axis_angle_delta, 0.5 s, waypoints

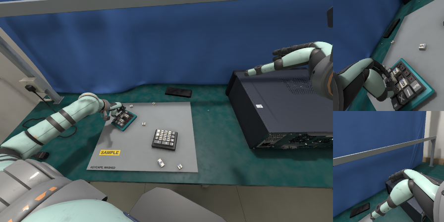R 450 -38 440, 44 70 -56, 86 -51 4, 81, tips 13 -10 103, 18 89 104, 3 90 105. L 402 476 56, -3 1 -100, -100 9 3, 5, tips 15 -25 91, 15 -49 92, 5 -37 55. Base. Camera 142 37 594, 55 31 -77, 43 -90 -6

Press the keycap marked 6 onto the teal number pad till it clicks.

right position: 0.0 0.0 0.0; index: 0.0 0.0 0.0; middle: 0.0 0.0 0.0
left position: 0.1 0.0 -0.9; rotation: 0.10 0.92 -0.39 0.2; gripper: 0.0; thumb: 0.0 -0.3 -0.1; index: 0.0 0.3 -0.1; middle: 0.0 0.0 0.0
base: 0.0 0.0 0.0
